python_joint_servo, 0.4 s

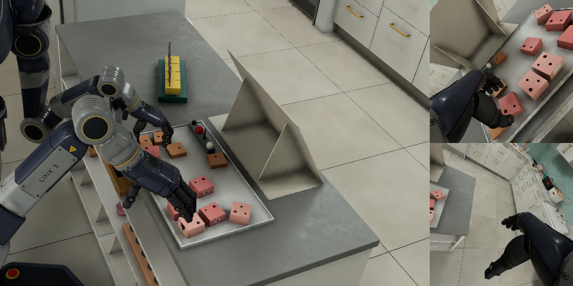R joints 71 90 -47 96 79 -98 20, 468 -364 361, 0 0 -100, 100 0 0, 96, tips 15 -12 123, 21 106 124, 4 106 125, -13 107 122, -28 104 102. L joints 12 3 -22 125 -10 -92 15, 415 175 74, 0 0 -100, -99 -15 0, 63, tips 15 -8 124, 21 -86 126, 4 -86 125, -13 -86 122, -27 -88 109. Torso joints 612. Base. Camera 505 -1142 1151, 6 78 -63, 100 0 9
right.servo_j([1.239, 1.570, -0.826, 1.680, 1.387, -1.714, 0.352])
right.gripper.move(0.096)
right.move_thumb(0.015, -0.012, 0.123)
right.move_index(0.021, 0.106, 0.124)
right.move_middle(0.004, 0.106, 0.125)
right.move_ring(-0.013, 0.107, 0.122)
right.move_little(-0.028, 0.104, 0.102)
left.servo_j([0.217, 0.061, -0.392, 2.174, -0.175, -1.613, 0.270])
left.gripper.move(0.063)
left.move_thumb(0.015, -0.008, 0.124)
left.move_index(0.021, -0.086, 0.126)
left.move_middle(0.004, -0.086, 0.125)
left.move_ring(-0.013, -0.086, 0.122)
left.move_little(-0.027, -0.088, 0.109)
torso.move(0.612)
base.move(0.000, 0.000, 0.000)

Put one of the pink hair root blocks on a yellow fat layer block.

left.servo_j([0.223, 0.050, -0.387, 2.170, -0.172, -1.597, 0.262])
left.move_thumb(0.015, -0.007, 0.124)
left.move_little(-0.028, -0.088, 0.109)
